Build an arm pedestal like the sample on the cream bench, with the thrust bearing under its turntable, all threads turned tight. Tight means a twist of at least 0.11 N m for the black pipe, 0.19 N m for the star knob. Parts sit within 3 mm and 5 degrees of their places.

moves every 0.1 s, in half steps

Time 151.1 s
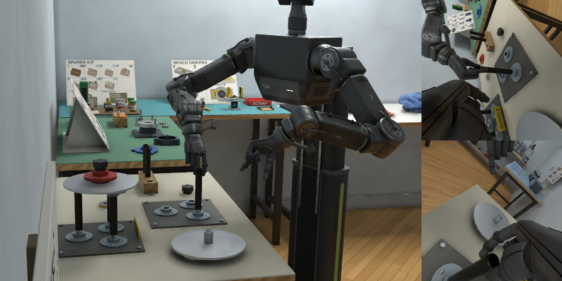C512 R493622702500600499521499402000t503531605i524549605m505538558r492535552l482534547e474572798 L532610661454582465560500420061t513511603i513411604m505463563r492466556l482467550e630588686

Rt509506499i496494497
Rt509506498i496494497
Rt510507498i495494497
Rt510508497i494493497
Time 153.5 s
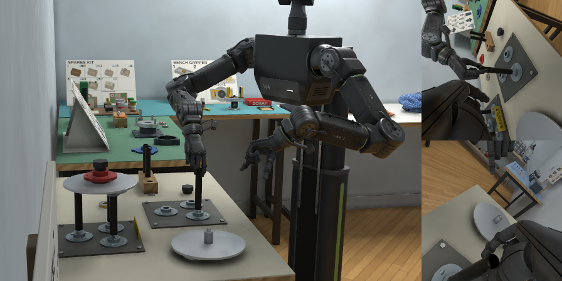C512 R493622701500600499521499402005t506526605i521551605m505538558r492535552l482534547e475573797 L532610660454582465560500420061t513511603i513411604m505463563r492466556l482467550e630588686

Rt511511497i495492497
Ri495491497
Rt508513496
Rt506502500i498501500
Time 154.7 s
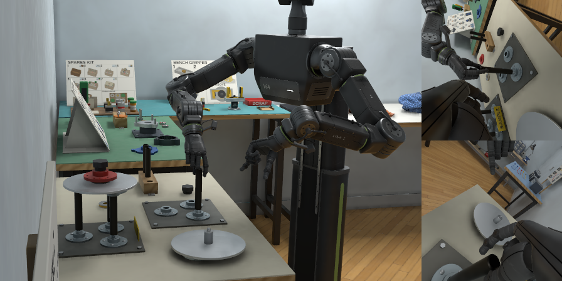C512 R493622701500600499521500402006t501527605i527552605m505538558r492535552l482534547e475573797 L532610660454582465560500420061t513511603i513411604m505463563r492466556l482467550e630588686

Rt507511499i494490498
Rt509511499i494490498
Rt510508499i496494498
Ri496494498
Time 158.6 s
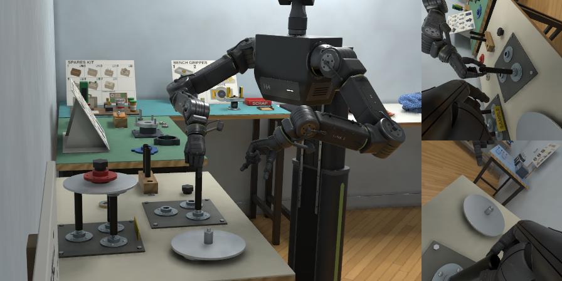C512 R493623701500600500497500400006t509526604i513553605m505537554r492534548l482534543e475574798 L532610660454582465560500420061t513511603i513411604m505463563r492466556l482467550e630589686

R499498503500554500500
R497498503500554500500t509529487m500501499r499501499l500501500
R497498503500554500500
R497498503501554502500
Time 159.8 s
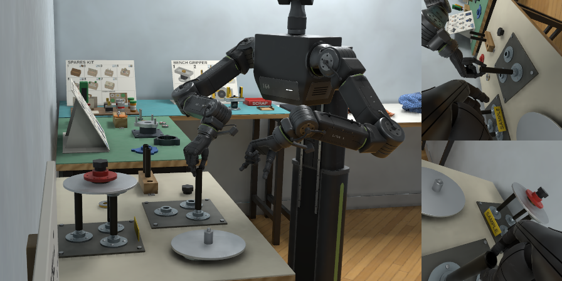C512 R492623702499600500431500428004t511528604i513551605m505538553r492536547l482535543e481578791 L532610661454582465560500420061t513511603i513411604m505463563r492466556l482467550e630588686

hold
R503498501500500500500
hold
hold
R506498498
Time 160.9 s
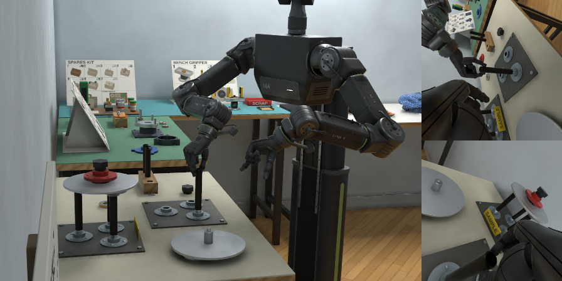C512 R492623702499600500431499428008t510525604i513553605m505538553r492536547l482535543e481578790 L532610660454582465560500420061t513511603i513411604m505463563r492466556l482467550e630588686

Rt502499500i500502500
Rt502494500i500506500m500500502r500500501l500500501
Rt502494500i500507500m500497504r500497503l500498504
Ri500504500m500498506r500498505l500499503
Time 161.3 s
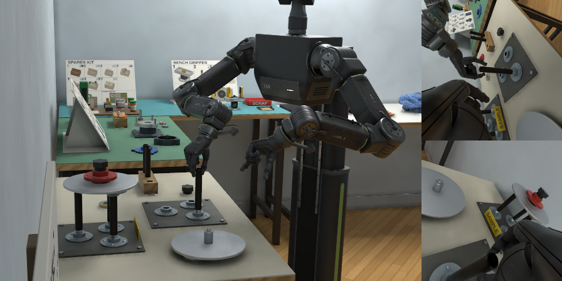C512 R492623702499600500431500428015t512520604i513559605m506537555r492535548l482535544e481578790 L532610660454582465560500420061t513511603i513411604m505463563r492466556l482467550e630588686

Rt501499500m500499506r500499503l501498504
R501498502500486500500i500499500m500501505r500500502l501499503e489488505
R504498500499444498500t500501500r500499502
R506498500499402498500r500500502e456456536
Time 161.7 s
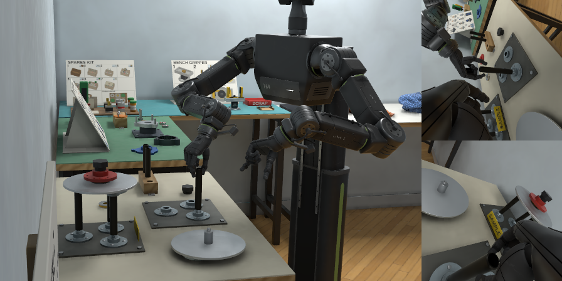C512 R492623702499600501439500421016t513519604i513560605m506536561r492533553l482533549e479576792 L532610660454582465560500420061t513511603i513411604m505463563r492466556l482467550e630588686

R507498501499374498500m500500501r500500502l500500501
R503496503499366498500l500500501
R499494503499368498500r500500501
R496492500497380497500r500500501
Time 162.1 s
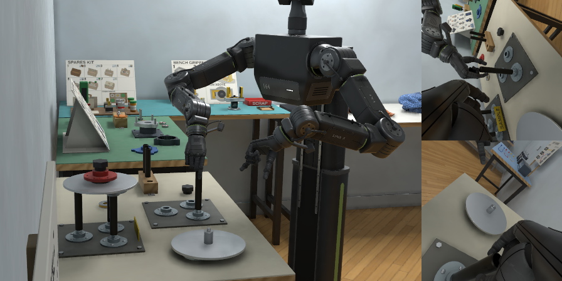C512 R493623702499600502511503401016t513519604i513559605m506536562r492533554l482533550e473567796 L532610661454582465560500420061t513511603i513411604m505463563r492466556l482467550e630588686

R497492497495418498500
hold
hold
hold
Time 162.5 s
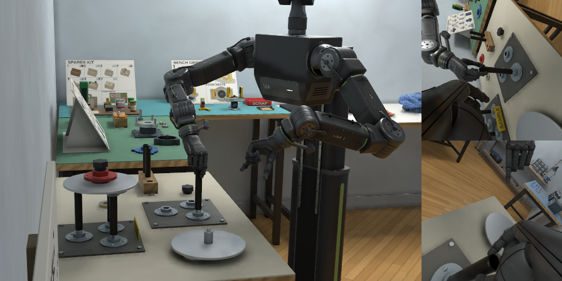C512 R493623701499600500545500411016t513519604i513559605m506536562r492533555l482533550e472565794 L532610660454582465560500420061t513511603i513411604m505463563r492466556l482467550e630588686

hold
hold
Rt500504500i500496500
R500498504
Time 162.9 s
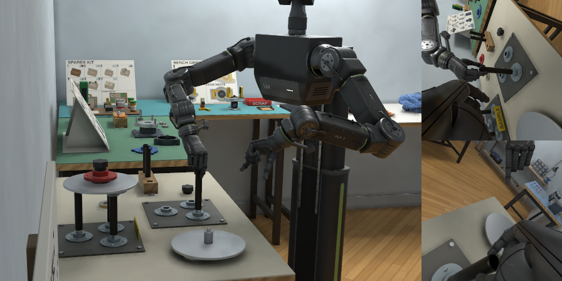C512 R493623701500600500545500411013t513521604i513558605m506536562r492533555l482533550e472565794 L532610660454582465560500420061t513511603i513411604m505463563r492466556l482467550e630588686

Rt500504500i500496500
Rt500504500i500496500
Ri500496500
Rt500499500i500499500
Rt501511497i502488496m500500499r500501499l500500499
Rt502522492i504478491m500500497r500500498l500500498
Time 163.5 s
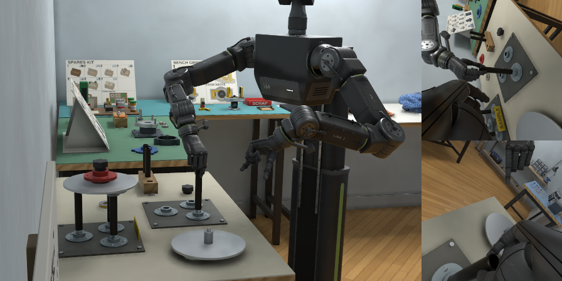C512 R493623701500600500545500411008t513525604i513554605m506536561r492534554l482533549e472565794 L532610660454582465560500420061t513511603i513411604m505463563r492466556l482467550e630588686

Rt503528488i505473487r500500497l501500498
R502498504m500500497l501500498
R502498504500510500500t502524490i502476489m500500497r500500498l501501498
R501498502500528500500t502516495i502484494r500500498l500500498
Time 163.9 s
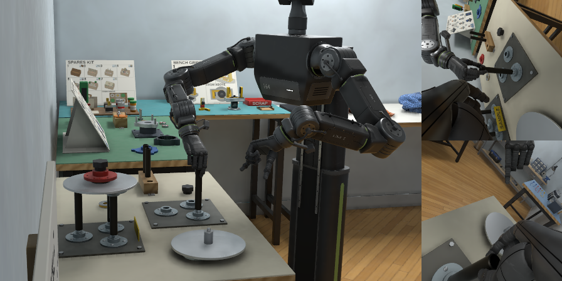C512 R493623702500600500542500409006t513526604i515553605m506537557r492533552l483533546e472565794 L532610660454582465560500420061t513511603i513411604m505463563r492466556l482467550e630588686

R501498502499542498500t502511497i501488496m500500497r500500498l500500498
R502498504497550499500r500500498l500500498
R502498504498552501500t503512496m500500498r500500498
R500498504500554500500t504513496m500500498r500501498l500501498
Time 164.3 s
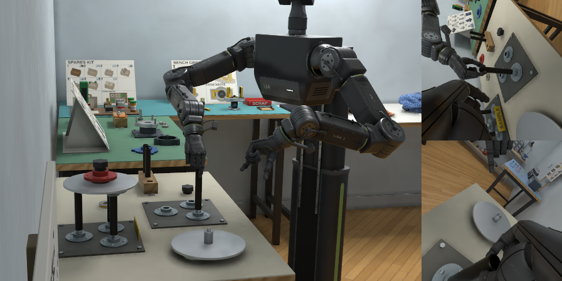C512 R493623701500600500514500401007t510525604i514553605m506537555r492533549l482533544e472565796 L532610660454582465560500420061t513511603i513411604m505463563r492466556l482467550e630588686

R499498503500554500500
R499498503500554500500t507515495i501485495m500501499
R499498503498554501500t509518494i502482494m500501499r499501499l500501499e510518494
R502498504498554501500t510521492i503480492
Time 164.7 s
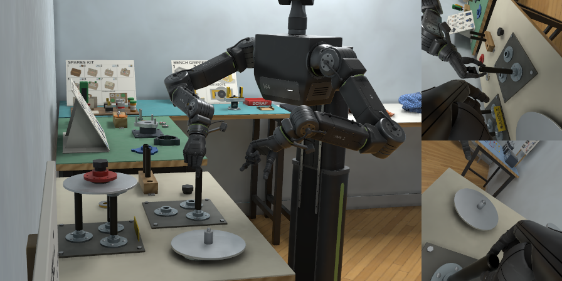C512 R493623701500600500482500402007t509526604i514553605m506538553r492535547l482535543e473568796 L532610660454582465560500420061t513511603i513411604m505463563r492466556l482467550e630588686

R503498503500554500500t510523491i504478491r500501499
R503498503500554500500t510526489i503475488r500501500
R506498504500542500500t510527488i505475488
Rt511526488
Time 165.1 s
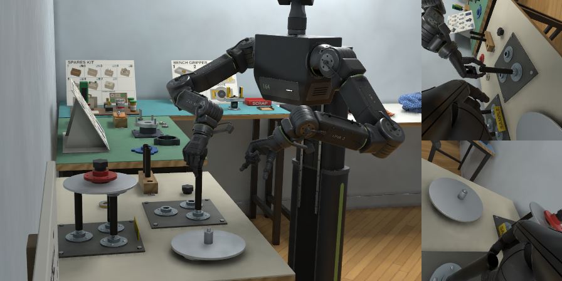C512 R492623702500600500455500411005t508527603i514552605m506538553r492536547l482535543e476572794 L532610660454582465560500420061t513511603i513411604m505463563r492466556l482467550e630588686

R508498503500510500500t512526488
hold
hold
R505498502t514526488
R505492502t511519493i502481492
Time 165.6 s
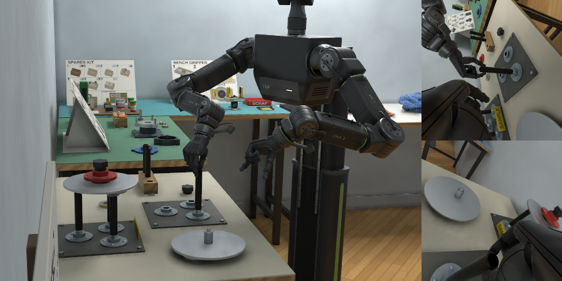C512 R492623702500600499453499412005t508527603i514552605m506538553r492536547l482535543e476572794 L532610660454582465560500420061t513511603i513411604m505463563r492466556l482467550e630588686

R505474502t503506499i500494499
R504456505t500499500i500501500
R499446513500498500500t500499500i501501500
R491452525500494500500t500499499i501501499
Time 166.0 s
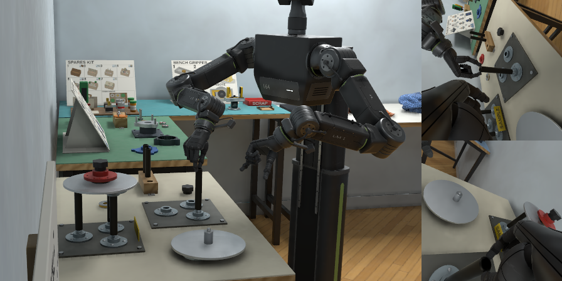C512 R493617702500600499453499412008t508526603i514555605m506538553r492536547l482535543e475570794 L532610660454582465560500420061t513511603i513411604m505463563r492466556l482467550e630588686

R470464554502490499500t500497500i500502500e468470552
R453472580502488499500t502490500i499509500m500499504r500499504l500499501e460468582
R439478603502486499500t503488501i499511500m500498506r500499503l500498504e459468610
R435484614500482500500t503491501i499507500m500499507r500498503l500499503e466470627
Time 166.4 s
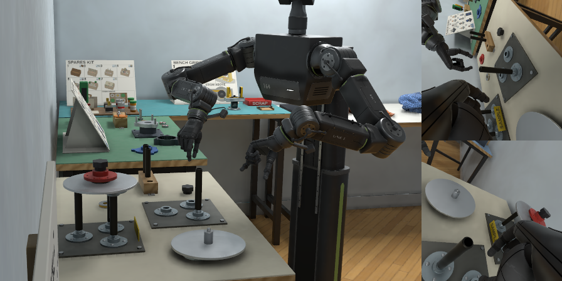C512 R486612713500600500459500409019t509517604i513562605m506536556r492535550l482534544e469565806 L532610660454582465560500420061t513511603i513411604m505463563r492466556l482467550e630588686

R431490620502482499500t503496501m500500505r500499504l501499505e476468634
R432494622502482499500i500501500m500501504e485466636
R432498622502482499500i500501500r500501503l501500503e495460634
R430500622502482499500r500500502
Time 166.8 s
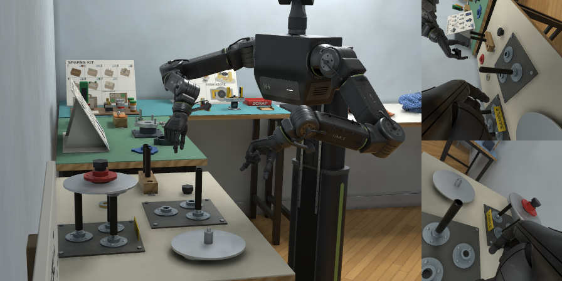C512 R474610734499600500469500405025t512513605i513565605m506537562r492534554l482533549e466560830 L532610661454582465560500420061t513511603i513411604m505463563r492466556l482467550e630588686

R429504621501482497500l500500501
R429506621499482498500
R431508620500482500500
R431510620500482500500
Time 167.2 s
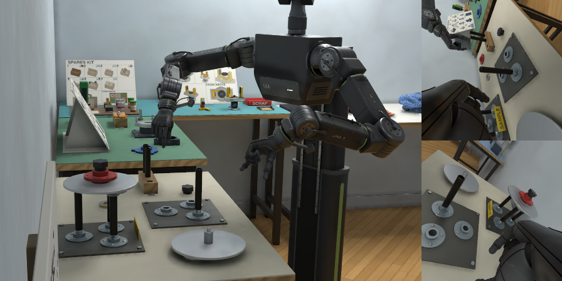C512 R462611754500600500479500402025t512513605i513566605m506537562r492534555l482533550e470553851 L532610661454582465560500420061t513511603i513411604m505463563r492466556l482467550e630588686

R434514616502484499500
R436518611502484499500
R442522600500486500500
R450524588500486500500
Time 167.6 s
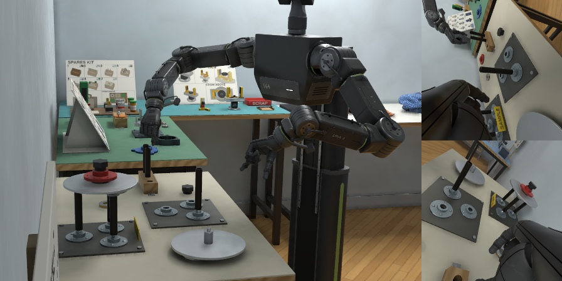C512 R451614774500600500489500401025t512513605i513566605m506537562r492534555l482533550e476549864 L532610661454582465560500420061t513511603i513411604m505463563r492466556l482467550e629588686

R461528568500490500500
R472530548500492500500
R486522528501494502500
hold
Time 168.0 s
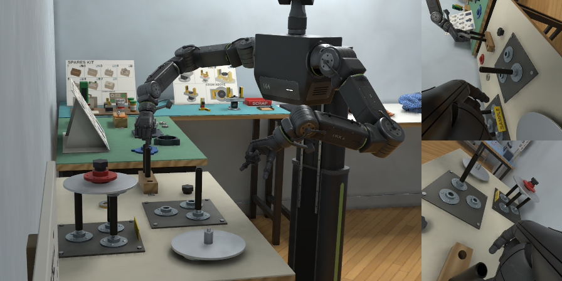C512 R445619783501600500494500400025t512513605i513566605m506537562r492534555l482533550e478548867 L532610661454582465560500420061t513511603i513411604m505463563r492466556l482467550e629588686

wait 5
R502498499
hold
hold
R503500501t500501500
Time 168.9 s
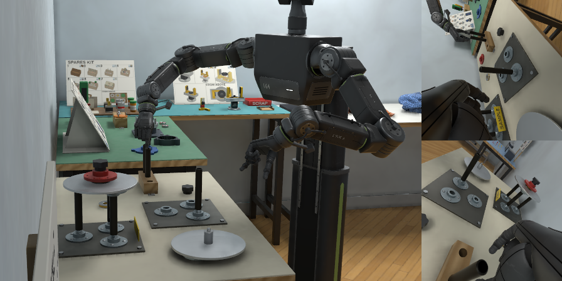C512 R445620784500600500495500400025t512513605i513566605m506537562r492534555l482533550e478549867 L532610661454582465560500420061t513511603i513411604m505463563r492466556l482467550e629588686

R503510501t500505500i499495500
R503522501t500505500
R502528499t500505500i500495500
R502528499t500505500i500495500
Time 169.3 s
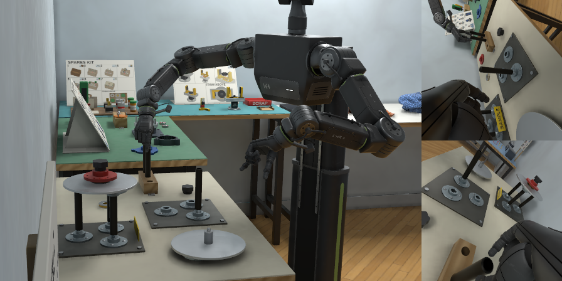C512 R445623783500600500495500400017t512519605i512560605m506537562r492534555l482533550e478550866 L532610661454582465560500420061t513511603i513411604m505463563r492466556l482467550e629588686

R503522501t500504500i500495500
R503518501t500504500i500495500
R503512501t500505500i500495500
Rt500505500i500495500
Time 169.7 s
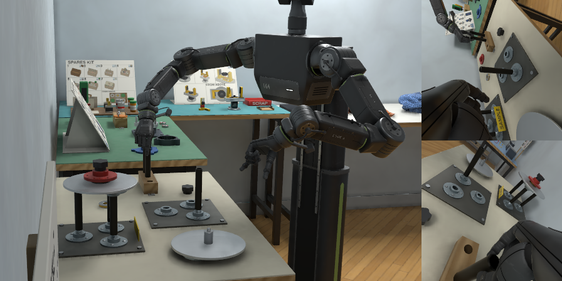C512 R445627783500600500495500400010t512523605i512555605m506537562r492534555l482533550e477551865 L532610661454582465560500420061t513511603i513411604m505463563r492466556l482467550e629588686

Rt500500499i500497500
Rt501506498i501493498m499500499
Rt501514496i502487496m500500497r500500498l500500498
Rt502519494i503483494
Ri503484494m500500497r500500497l501500498
Rt502518494i503483494m500500497l501500498
Rr500500498
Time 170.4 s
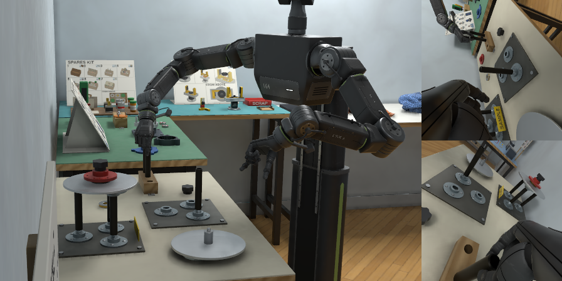C512 R445627783500600500495500400007t513525604i513553605m505537558r492534552l483533547e477551865 L532610661454582465560500420061t513511603i513411604m505463563r492466556l482467550e629588686

Rm500500497r500500498l500500498
hold
Rm500500498r500500498l500500498
R503486501m500500498r500500498
R503462501
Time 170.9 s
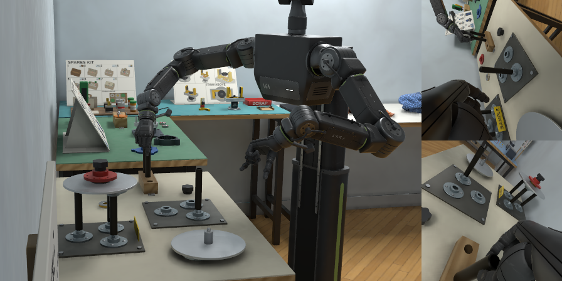C512 R445626783500600500495500400007t513525604i513553605m506537555r492533549l482533545e477551865 L532610661454582465560500420061t513511603i513411604m505463563r492466556l482467550e629588686

R503434501
R503414501m500501499r500501499l500501499
R503412497500498500500
R504426490500494500500
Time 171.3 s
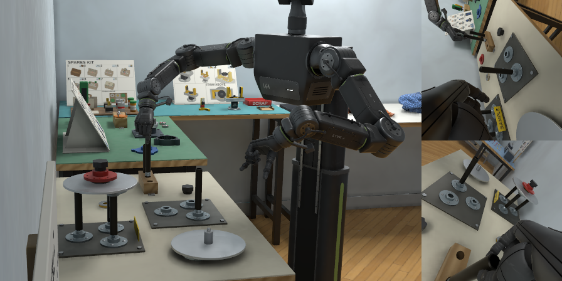C512 R445614783499600500495500400008t513525604i513553605m506538553r492534548l482534544e479547868 L532610661454582465560500420061t513511603i513411604m505463563r492466556l482467550e630588686

R511448469501488497500e487492484
R520464440501478497500t503518494r499501499l500501499e468500455
R531476407500470500500e456510430
R537484385500462500500e452524410
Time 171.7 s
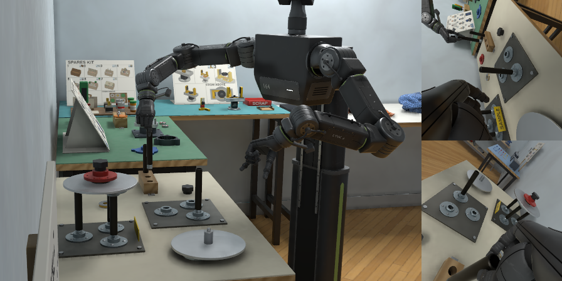C512 R448607774500600501506501400008t513525604i513553605m506538553r491535547l482535543e475547862 L532610661454582465560499420061t513511603i513411604m505463563r492466556l482467550e629589686

R543492374500460500500e451528393
R544498371500458500500r500501499e454528380
R543504369498458501500e462526373
R543508369498458501500
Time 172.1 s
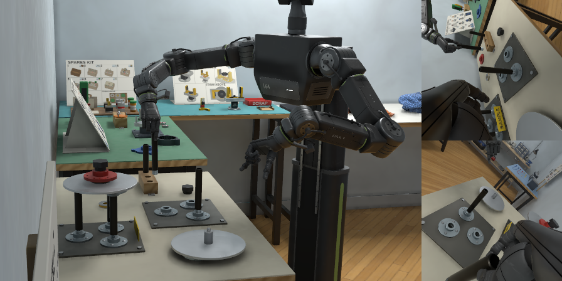C512 R454607752500600501531501405008t514525604i513553605m506538553r491536547l482535543e467551843 L532610661454582465560500420061t513511603i513411604m505463563r492466556l482467550e630588686

R543512369498458501500
R544516371498458501500
R542520376498460501500
R540524384498462501500
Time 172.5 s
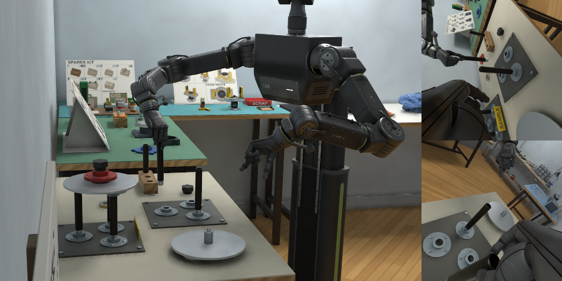C512 R461609729501600501554500416008t514525604i513553605m506538553r491536547l482535542e465556818 L532610661454582465560500420061t513511603i513411604m505463563r492466556l482467550e630588686

R537526396498464501500e526518366
R530528412499468503500
R524532432499476503500
R516536454499482503500
